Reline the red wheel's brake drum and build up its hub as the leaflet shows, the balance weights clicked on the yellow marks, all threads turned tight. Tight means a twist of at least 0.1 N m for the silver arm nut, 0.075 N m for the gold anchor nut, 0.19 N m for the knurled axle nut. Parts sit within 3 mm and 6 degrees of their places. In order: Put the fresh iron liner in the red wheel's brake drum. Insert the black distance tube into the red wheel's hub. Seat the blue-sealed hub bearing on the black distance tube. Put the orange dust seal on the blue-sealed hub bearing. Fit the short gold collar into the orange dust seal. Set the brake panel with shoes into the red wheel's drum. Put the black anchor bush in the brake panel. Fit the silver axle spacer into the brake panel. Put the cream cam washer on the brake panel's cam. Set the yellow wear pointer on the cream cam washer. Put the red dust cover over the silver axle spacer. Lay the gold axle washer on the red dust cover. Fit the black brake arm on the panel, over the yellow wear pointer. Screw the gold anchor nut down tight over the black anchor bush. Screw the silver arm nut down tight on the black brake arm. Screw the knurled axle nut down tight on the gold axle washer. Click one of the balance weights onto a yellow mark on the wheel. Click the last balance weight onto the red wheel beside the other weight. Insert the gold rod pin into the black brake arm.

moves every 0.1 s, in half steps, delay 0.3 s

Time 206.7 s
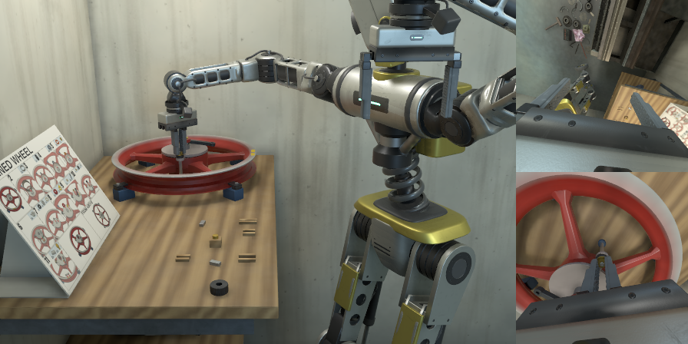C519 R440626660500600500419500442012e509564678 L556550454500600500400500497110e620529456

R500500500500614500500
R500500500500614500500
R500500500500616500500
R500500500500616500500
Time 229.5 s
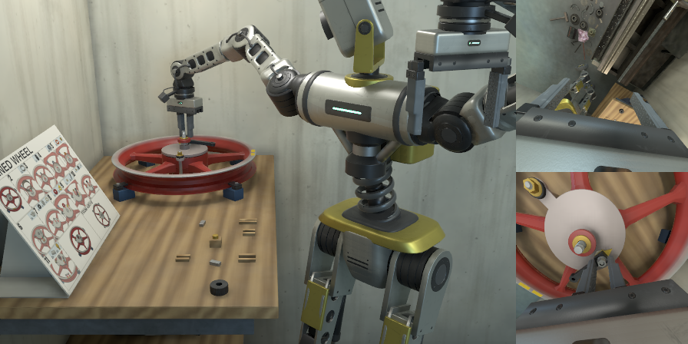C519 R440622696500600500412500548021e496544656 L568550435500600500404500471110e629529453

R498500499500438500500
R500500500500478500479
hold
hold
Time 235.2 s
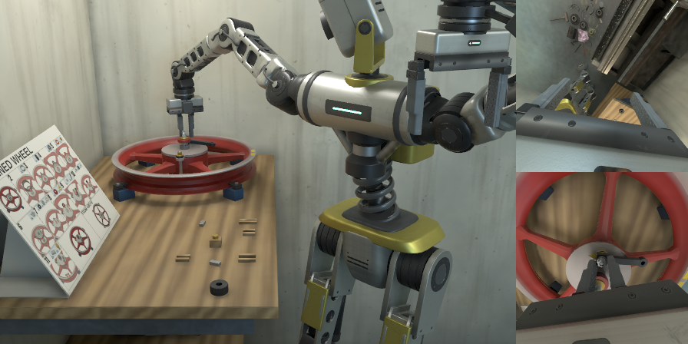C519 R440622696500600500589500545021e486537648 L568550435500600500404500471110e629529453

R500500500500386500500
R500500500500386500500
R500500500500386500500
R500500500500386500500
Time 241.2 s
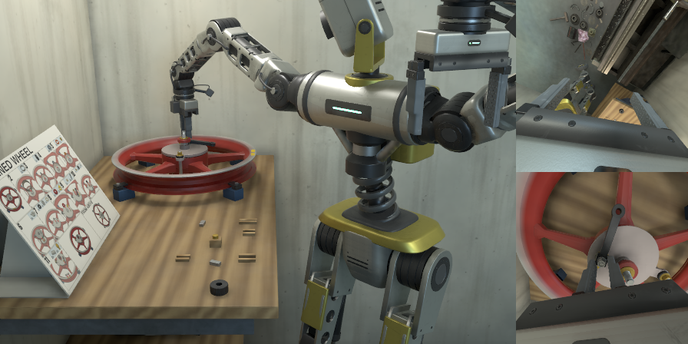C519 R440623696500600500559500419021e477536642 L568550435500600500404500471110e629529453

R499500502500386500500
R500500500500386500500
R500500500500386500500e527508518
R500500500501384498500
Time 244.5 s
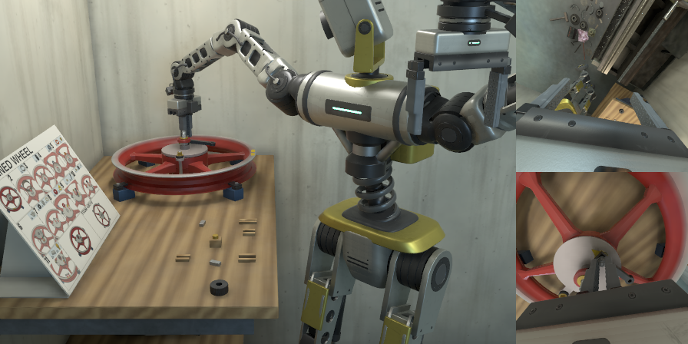C519 R440623696500600500567500574012e488538650 L568550436500600500404500471110e629529453

R501500498501616498500
R501500498501616498500
R500502500500614500500
R500502500500614500500
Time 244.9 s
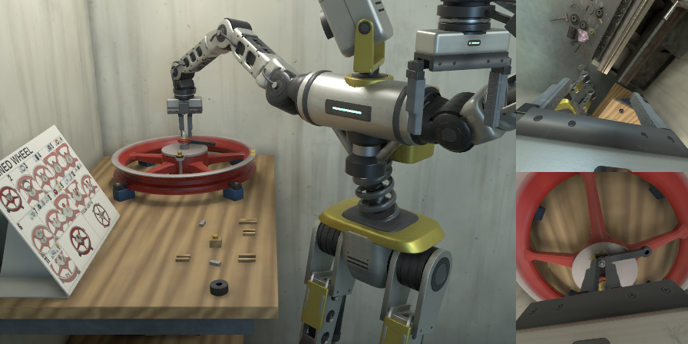C519 R440623696500600499600500495012e483537647 L568550436500600500404500471110e629529453

R500502500500616500500
R500500500500616500500
R500500500500616500500
R500500500500616500500
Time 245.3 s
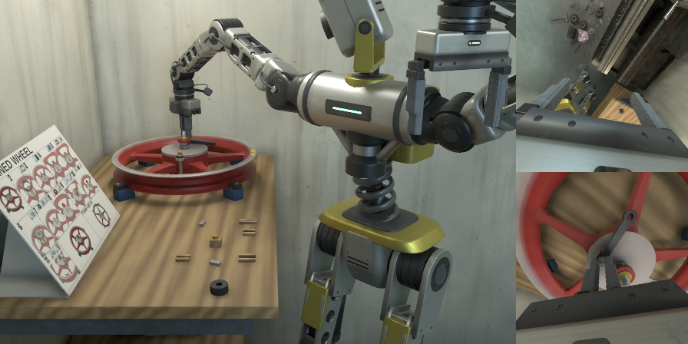C519 R440623696500600500560500420012e478536643 L568550435500600500404500471110e629529453

R500502500500614500500
R500502500500614500500
R501500498500590500500
R501500498501544498500
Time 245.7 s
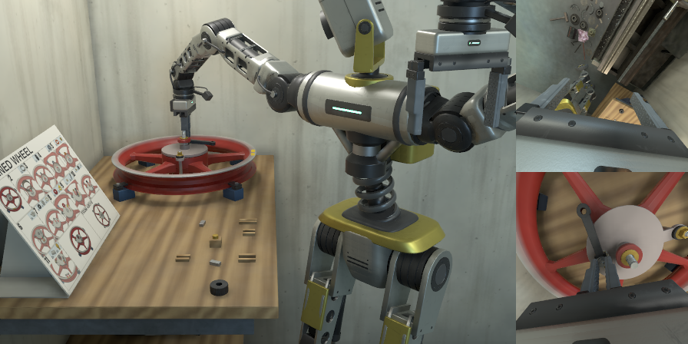C519 R440623696500600500476500403012e473537640 L568550436500600500404500471110e629529453

hold
R502502501500500500500
hold
hold
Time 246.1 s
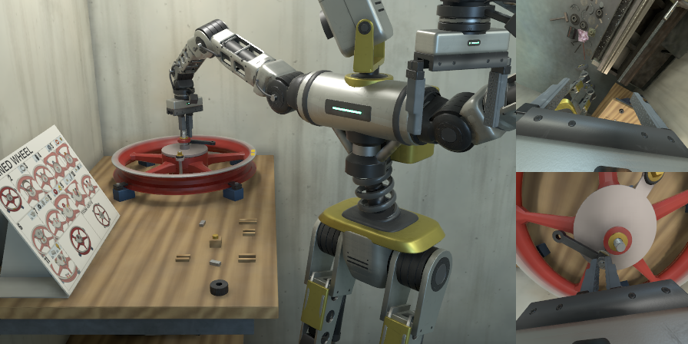C519 R440623696500600500424500435012e470538637 L568550436500600500404500471110e629529453

R501500498
R501500498500500500510
R501500498500500500509
hold
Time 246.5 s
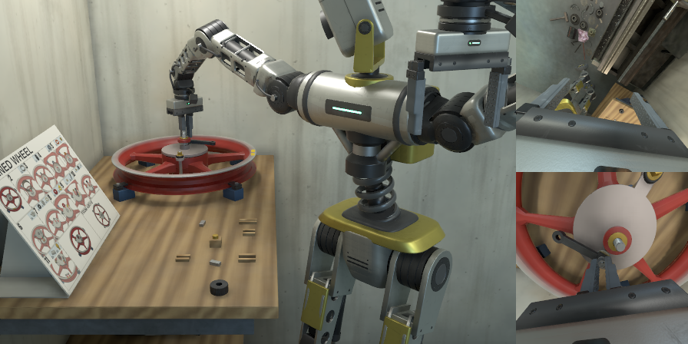C519 R440623696500600500423500436012e470538637 L568550435500600500404500471110e629529453

hold
R499500502500474500500
R499500502500428500500
R500500500501396498500e523492517
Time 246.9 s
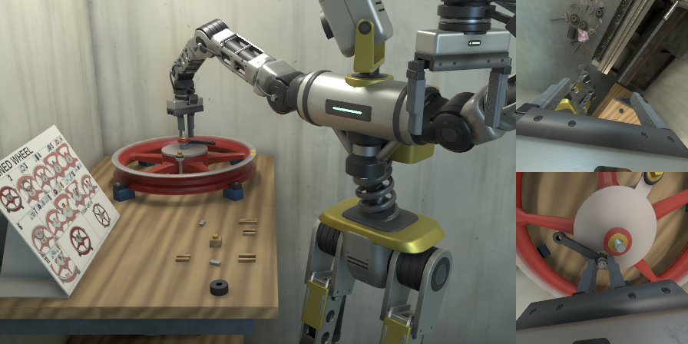C519 R440623696500600500423500436021e470538637 L568550435500600500404500471110e629529453

R500498500501386498500
R500500500500384500500
R500500500500386500500
R500500500500386500500
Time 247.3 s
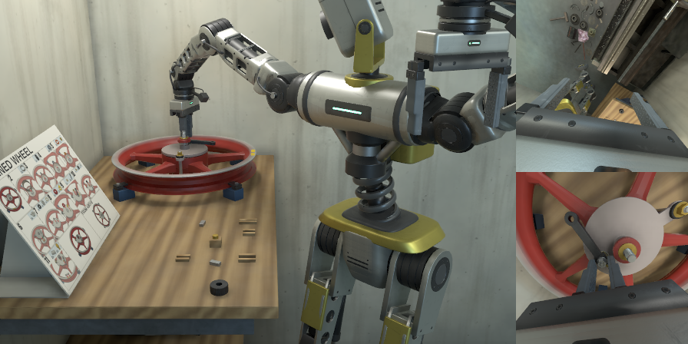C519 R440623696500600500461500408021e473537639 L568550436500600500404500471110e629529453

R500500500500386500500
R500500500500386500500
R500500500501386498500
R500500500501386498500
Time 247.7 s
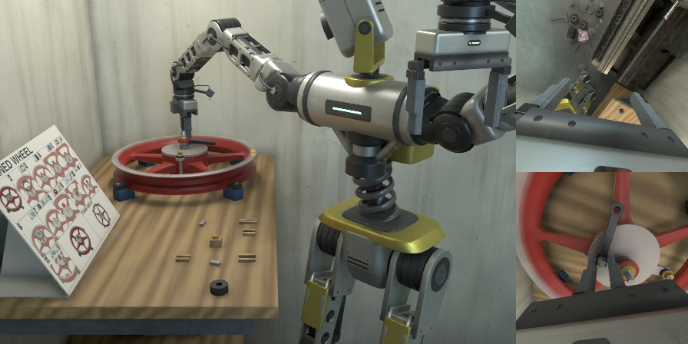C519 R440623696500600500555500416021e478536643 L568550435500600500404500471110e629529453

R500500500500386500500
R500500500500386500500
R500500500500386500500
R500500500498386499500
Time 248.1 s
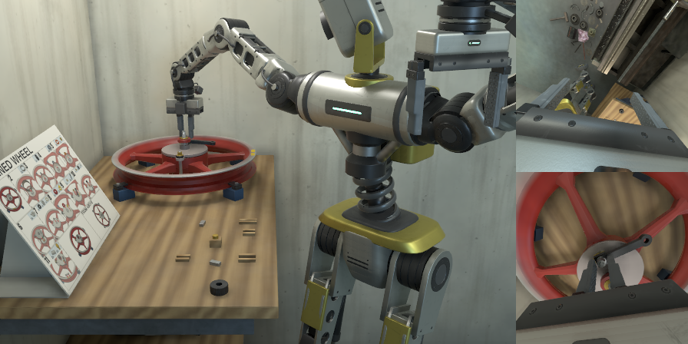C519 R440623696500600500597500478021e482536646 L568550435500600500404500471110e629529453

R500500500500386500500
R500500500500386500500
R500500500500386500500
R500500500500386500500
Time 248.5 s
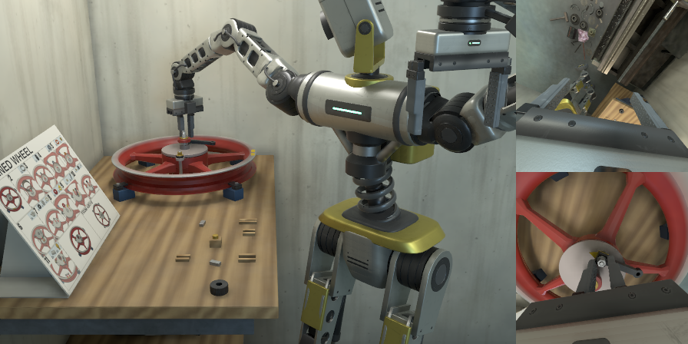C519 R440623696500600500573500568021e487538649 L568550436500600500404500471110e629529453

R500500500500384500500
R498500499500384500500
R500500500500386500500
R500500500500386500500
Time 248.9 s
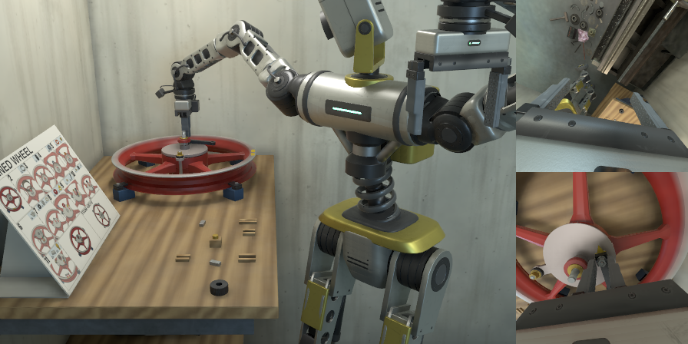C519 R440623696500600500505500600021e491540652 L568550436500600500404500471110e629529453

R500500500500386500500
R500500500500412500500
R500500500500458500500
R500500500501490498479
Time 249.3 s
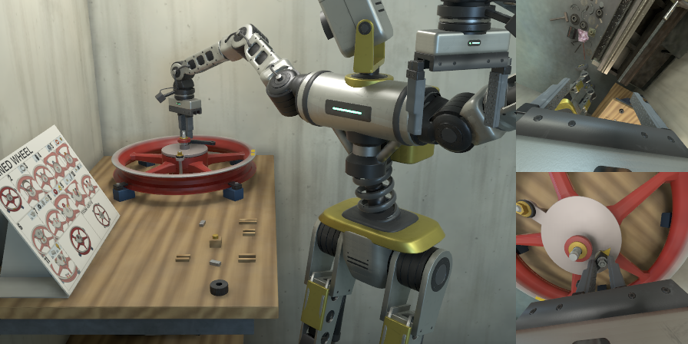C519 R440623696500600500420500560021e495543655 L568550436500600500404500471110e629529453

hold
hold
hold
R500502500500526500500
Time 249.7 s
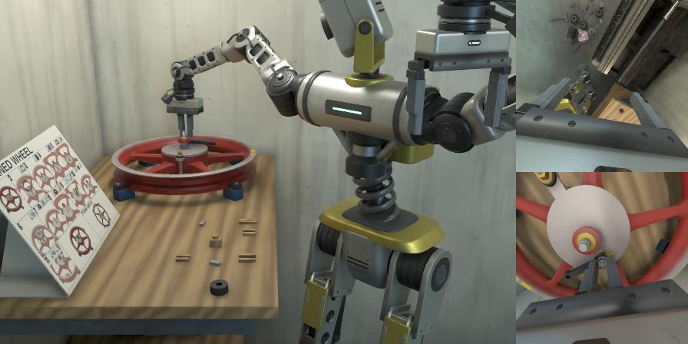C519 R440623696500600500406500533016e496544656 L568550436500600500404500471110e629529453

R500502500499572502500
R500502500499604502500
R500502500500614500500
R500502500500616500500e488490492
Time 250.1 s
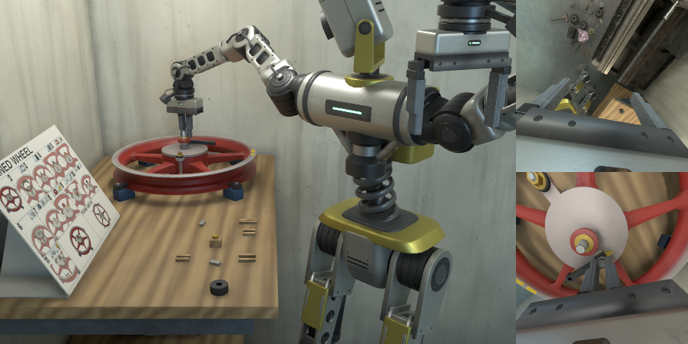C519 R440623696500600500412500548012e495544656 L568550435500600500404500471110e629529453

R500502500500614500500
R500502500500614500500
R500502500500616500500
R500502500500616500500
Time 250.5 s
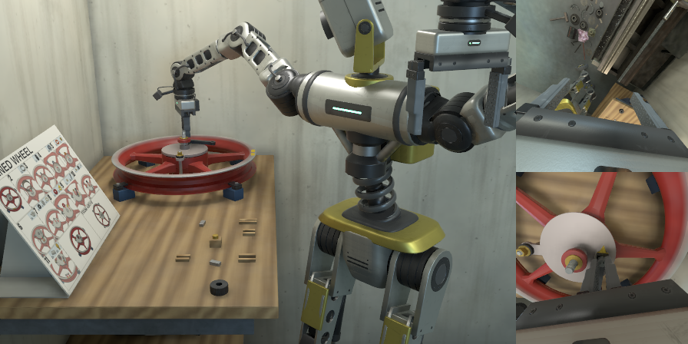C519 R440623696500600500479500598012e493542654 L568550435500600500404500471110e629529453

R500502500501614498500
R500502500501614498500
R500502500500614500500
R500502500500614500500
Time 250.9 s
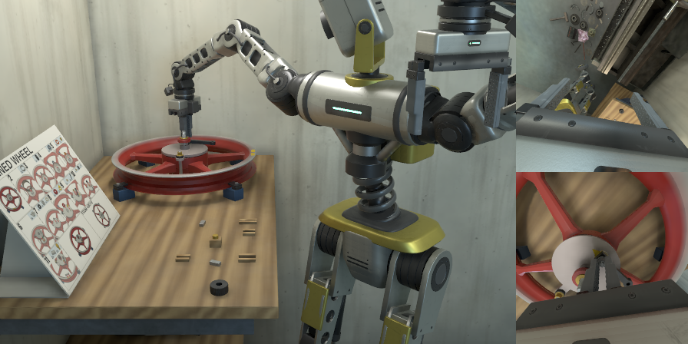C519 R440623696500600500553501585012e489539651 L568550435500600500404500471110e629529453

R500502500500614500500
R500502500501614498500
R500502500501616498500
R500502500500616500500
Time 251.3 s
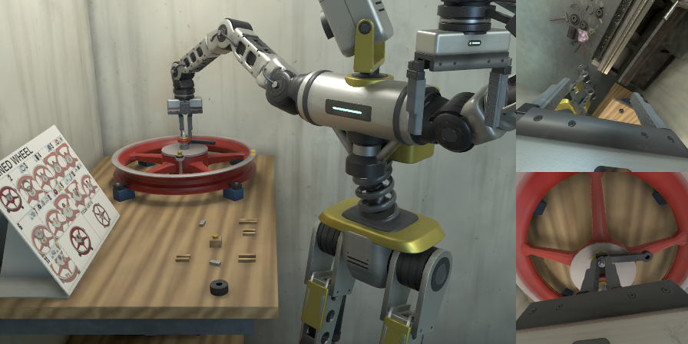C519 R440623696500600500599500514012e484537648 L568550435500600500404500471110e629529453

R500502500500614500500
R500502500500614500500
R500502500500614500500
R500502500500614500500
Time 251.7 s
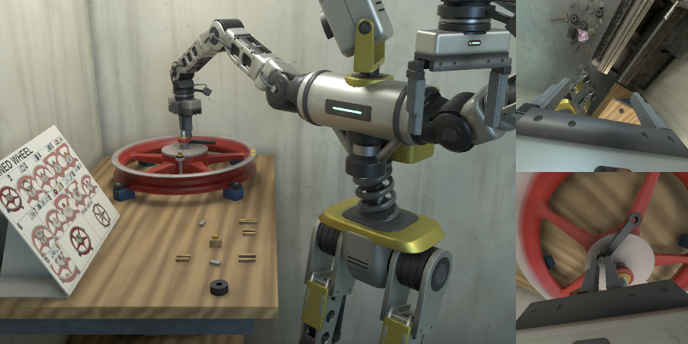C519 R440623696500600500566500425012e479536644 L568550435500600500404500471110e629529453

R500502500500614500500
R500502500500614500500
R500502500501614498500
R500502500501588498500
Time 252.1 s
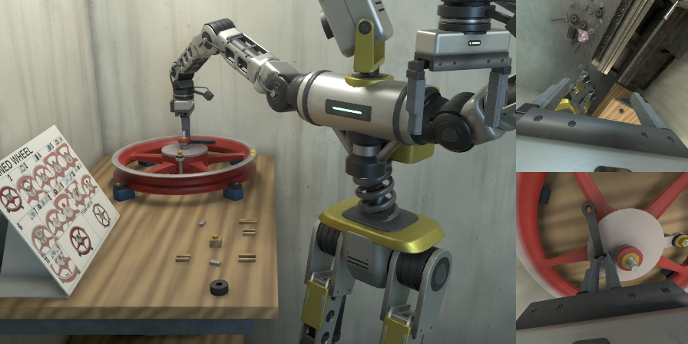C519 R440623696500600500497500400012e474537640 L568550435500600500404500471110e629529453

R500502500500542500500
hold
R500502500500502500500
hold
